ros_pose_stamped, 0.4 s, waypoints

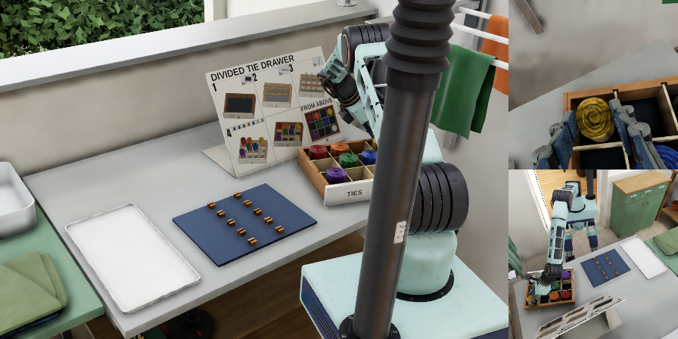R 667 -334 78, 5 -62 -79, -100 -7 -1, 45. Base. Camera -555 484 816, 81 -29 -51, -33 -94 1
pose: {position: {x: 0.6674, y: -0.3338, z: 0.0780}, orientation: {x: 0.690, y: -0.645, z: 0.241, w: 0.222}}
gripper: {position: 0.0450}
base: {forward: 0.0000, left: 0.0000, turn_left: 0.000}

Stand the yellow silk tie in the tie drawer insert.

pose: {position: {x: 0.6682, y: -0.3315, z: 0.0770}, orientation: {x: 0.691, y: -0.646, z: 0.237, w: 0.222}}
gripper: {position: 0.0721}
base: {forward: -0.0002, left: -0.0001, turn_left: 0.000}
